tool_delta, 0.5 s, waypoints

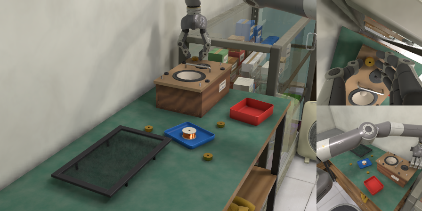R 155 527 1720, 5 100 0, 99 -5 -11, 33, tips 0 -29 176, 30 27 178, 0 27 178, -30 26 178. Base. Camera 683, 0 41 91, 100 1 0

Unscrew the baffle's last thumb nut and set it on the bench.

R501500505500495603500t500500500i500500500m500500500r500500499 B500500500
